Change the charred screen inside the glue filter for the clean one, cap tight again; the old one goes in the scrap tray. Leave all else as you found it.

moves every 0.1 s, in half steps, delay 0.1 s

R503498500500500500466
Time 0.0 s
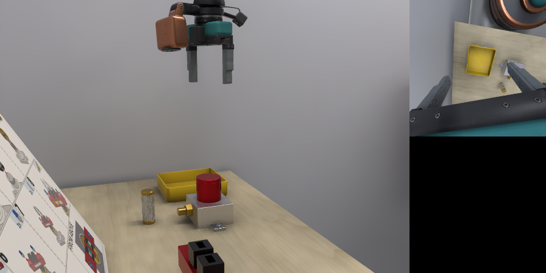C512 R505516474500600500564500423110

R503504492500518500500
R501512477500548500500
R501522462500584500500
R502530448500612500500
R502536442500628500500
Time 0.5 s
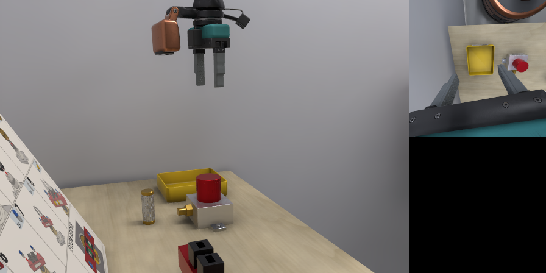C512 R505518470500600500542500409076

R502538439500634500500
R502538439501636501500
R499538439501634501500
R501538438501634501500
R501536438501634501500
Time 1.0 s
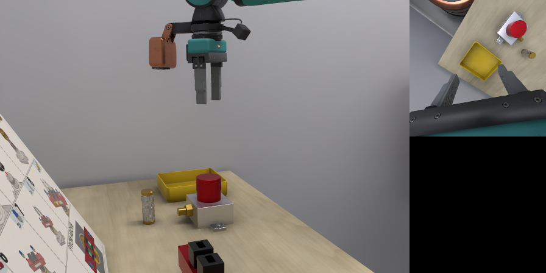C512 R505526459501600500454501411076

R502536439500634500500
R501536441499634501500
R501538441499634501500
R499538439500634500500
R501538438500634500500
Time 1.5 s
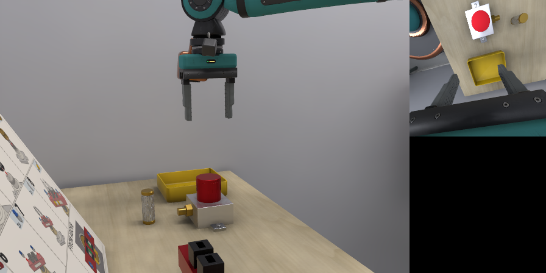C512 R504534447500600500402500482076

R499538439500634500500
R502538439500634500500
R502536439500634500500
R502538439500636500500
R501536441499632501500
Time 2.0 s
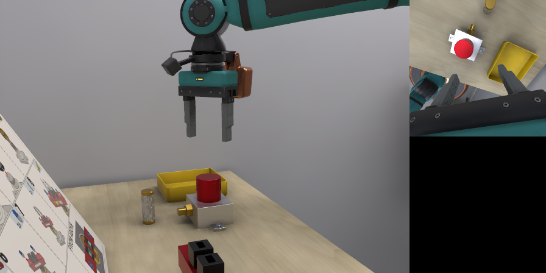C512 R504542435500600500426500567076

R499532448499618501500
R500526457499594501500
R500514473497560500500
R502506487
hold
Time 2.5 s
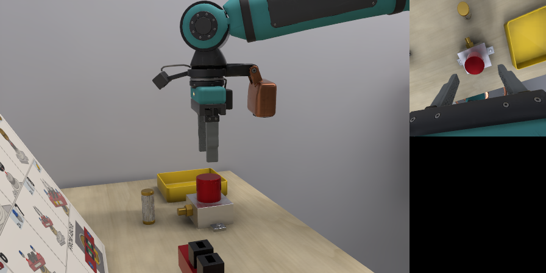C512 R503547426500600500485500599076

R504498499500502500500
hold
hold
R503522495500498500500
R503546492500498500490
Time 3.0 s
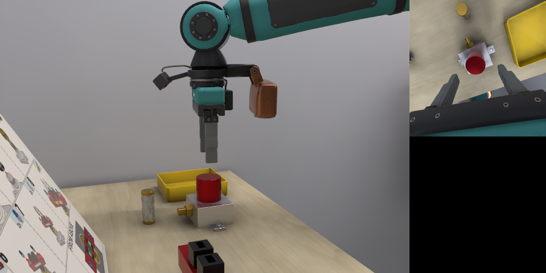C512 R504548426500600500488500599076

R503570492
R502578493500498500492
R504574496
R503562497
R503540500
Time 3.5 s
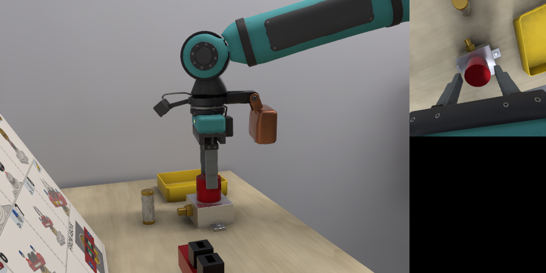C512 R504561424500600500486500599062

hold
hold
R501498499500500500460
R501496499500500500460
R501496499500500500460
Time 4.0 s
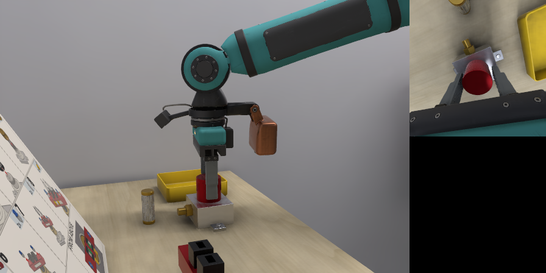C512 R504565424500600500486500599046

R503498500500500500490
R503498500500492500490
R503498500500454500490
R503498500500408500500
R503498500500370500500
R501498499500352500500
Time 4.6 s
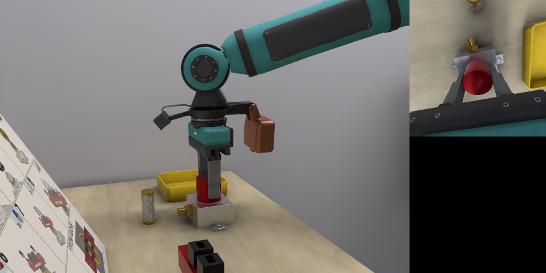C512 R504565424500600500461500592046

R501498499500348500500
R503498497500346500500
R503498497499348501500
R503498497499348501500
R504498499500348500500
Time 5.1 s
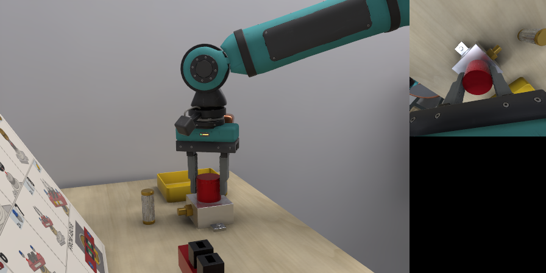C512 R503565424500600500401500513046

R504498499500346500500
R504498499500346500500
R506498497500346500500
R506498497500348500500
R506498497499348499500
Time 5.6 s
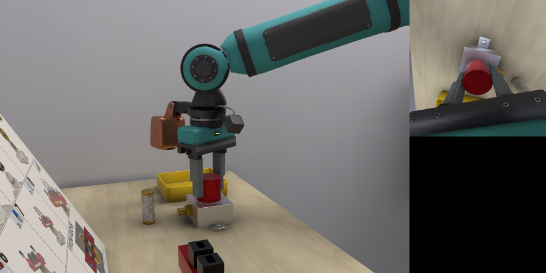C512 R503565424500600501439500421046

R506498497499348499500
R507498499500346500500
R507498499500346500500
R506498500500348500500
R506498500500348500500
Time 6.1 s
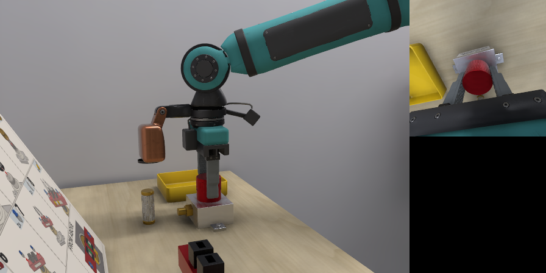C512 R503565424500600500538500407046

R506498500500348500500
R506498500500348500500
R506498500500348500500
R506500500500348500500
R504500502500346500500
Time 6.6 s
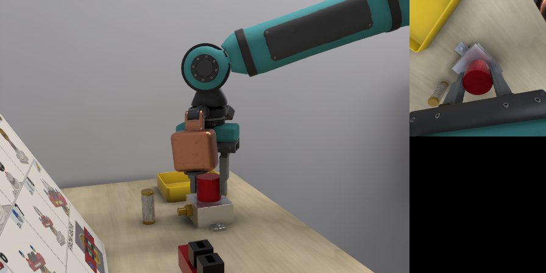C512 R503565424500600500599500485046

R504500502500346500500
R504500502500346500500
R504500502500348500500
R504500502500356500500
R503500500500394500500
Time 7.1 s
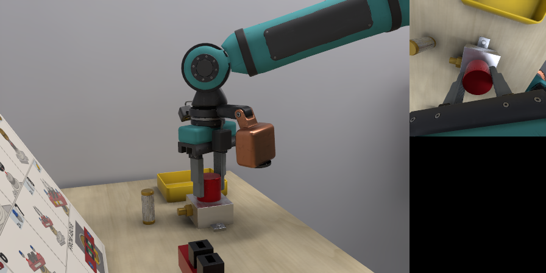C512 R504565424500600500562500578046

R503500500500438500500
hold
hold
hold
hold
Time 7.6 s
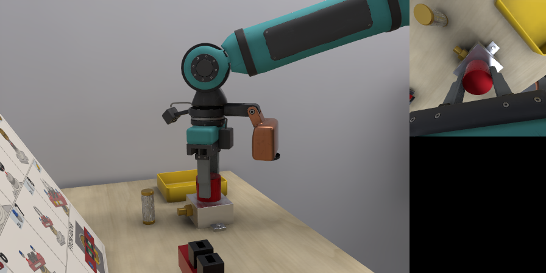C512 R504565424500600500530500595046

R503500500500502500513
hold
hold
hold
R503498500501524501500
R503498500501568501500
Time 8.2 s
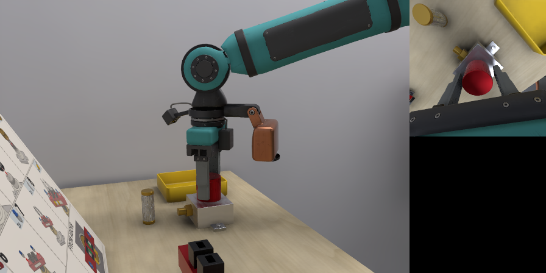C512 R504565424500600500530500595059

R503498500500612500500
R503496500500640500500
R501496501500650500500
R503496500500652500500
R503498500499654501500
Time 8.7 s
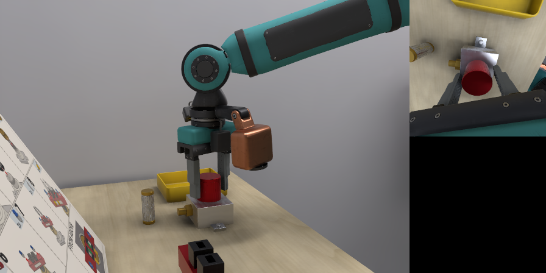C512 R504565424500600500583500556059

R503498500499654501500
R503498500501652501500
R501498499500652500500
R501498499500652500500
R501498499500652500500
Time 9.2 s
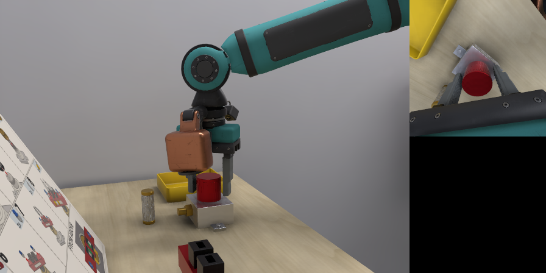C512 R504565424500600500590500456059

R503496500501652501500
R503496500501652501500
R503496500501654501500
R503498500501654501500
R503498500500652500500
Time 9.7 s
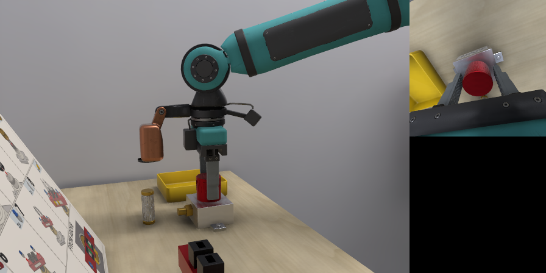C512 R504565424500600500507500400059

R503498500500652500500
R501498499500652500500
R501498499500652500500
R501498499501652499500
R503498500501652499500
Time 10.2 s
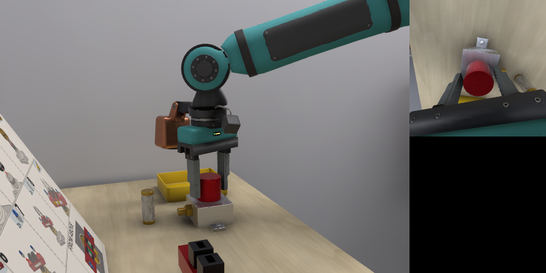C512 R504565424500600500418500443059

R503496500501652499500
R503498500500654500500
R503496500500654500500
R503498500500654500500
R501498499500652500500
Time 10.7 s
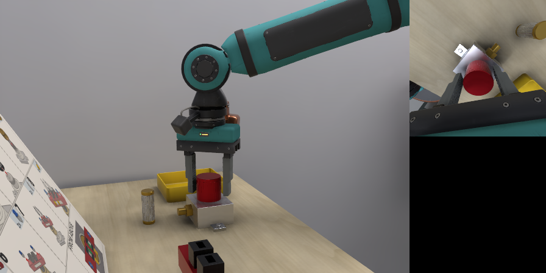C512 R504565424500600500410500543059

R501498499500652500500
R501498499500626500500
R503498500500584500500
hold
hold
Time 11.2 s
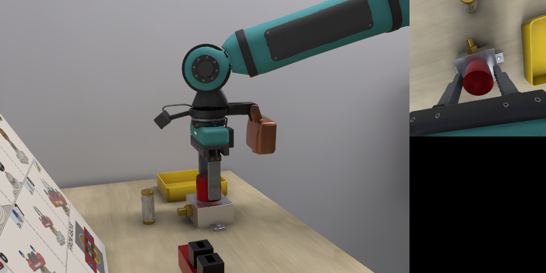C512 R504565424500600500481500598059

R503496500500502500460
R503496500500500500460
R503496500500500500460
R501496499500500500490
R501496499500474500490
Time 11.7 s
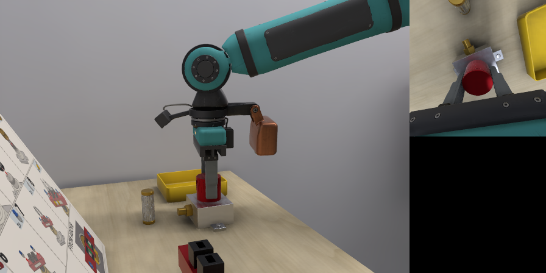C512 R504565424500600500487500599046

R501496499500430500490
R501496499500386500500
R501498499500360500500
R501498499500350500500
R501498499500346500500
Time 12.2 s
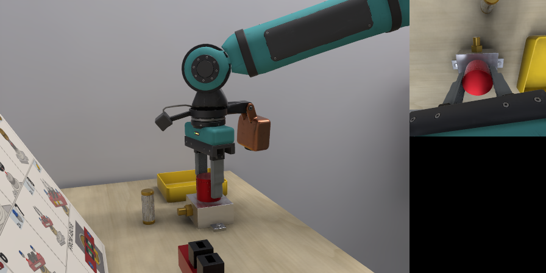C512 R504565424500600500443500582046

R503498497500346500500
R503498497500346500500
R503498497500346500500
R503498497500346500500
R504498499500346500500
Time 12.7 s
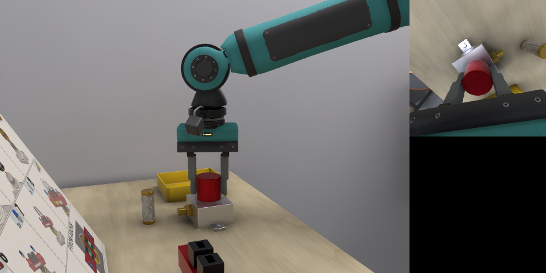C512 R503565425500600500400500493046

R506498497500346500500
R506498497500346500500
R506498497500346500500
R506498497500346500500
R506498497500346500500
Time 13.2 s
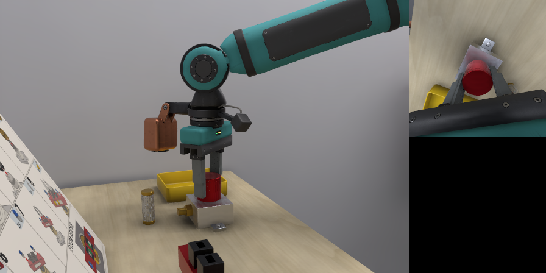C512 R503565424500600500455500410046

R507498499500346500500
R507498499500344500500
R506498500500344500500
R506498500500346500500
R506498500500346500500
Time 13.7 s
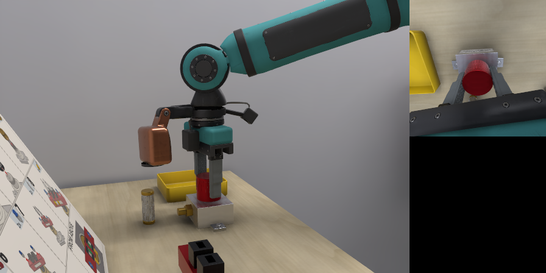C512 R503565424500600500555500417046

R506498500500346500500
R506498500500346500500
R504500502500346500500
R504500502500346500500
R504500502500346500500
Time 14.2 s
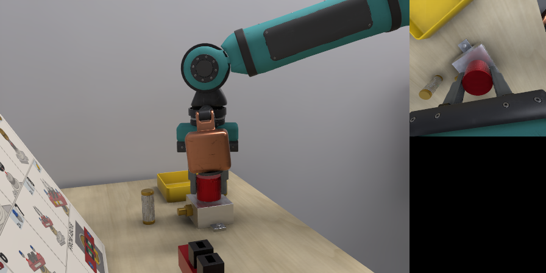C512 R503565424500600500600500506046

R504500502500346500500
R504500502500346500500
R503500500500370500500
R503500500500414500500
hold
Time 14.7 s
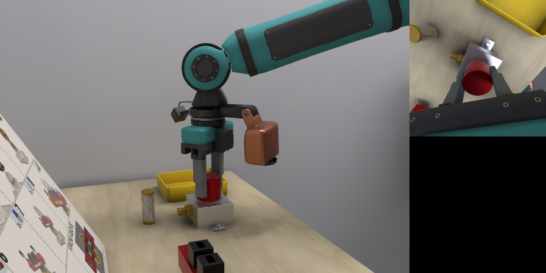C512 R504565424500600500547500588046

hold
hold
hold
R503500500500500500513
hold
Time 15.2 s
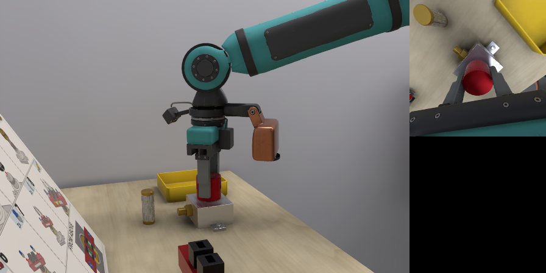C512 R504565424500600500530500595046

hold
hold
R503498500500506500500
R503498500500546500500
R503498500500592500500
R503496500500630500500
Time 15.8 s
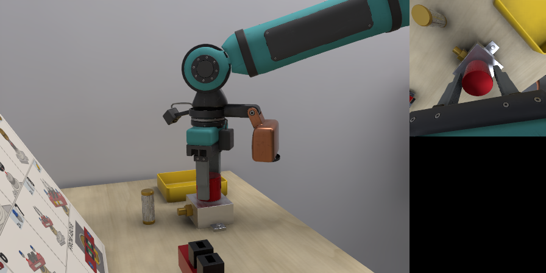C512 R504565424500600500535500594059

R501496501500646500500
R500496500499650501500
R500498500499652501500
R503498500499652501500
R503498500500652500500
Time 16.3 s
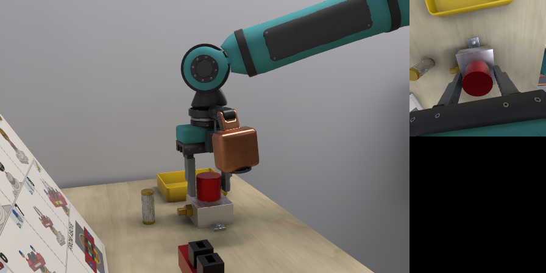C512 R503565424500600500596500527059

R503498500500652500500
R503498500500652500500
R503498500501654501500
R503496500501654501500
R503496500501654501500
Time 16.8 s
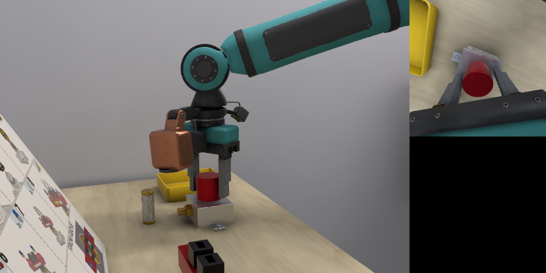C512 R504565424500600500572500431059

R501496499500652500500
R503498500500652500500
R501498499500652500500
R503498500500652500500
R503498497501652501500
